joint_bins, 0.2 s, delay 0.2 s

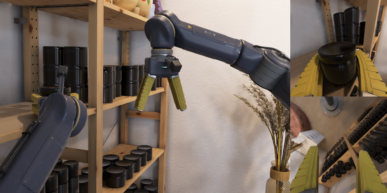R joints 127 8 -96 64 -105 134 -146, 585 0 1412, 0 0 -100, 41 91 0, 104. L joints 78 45 -46 105 -159 60 24, 772 248 1432, 95 -31 0, -31 -95 0, 83. Camera -64 588 1559, 77 -63 -12, -63 -78 2

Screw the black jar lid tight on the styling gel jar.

128 128 128 128 128 128 128 241 128 128 129 128 128 128 128 145
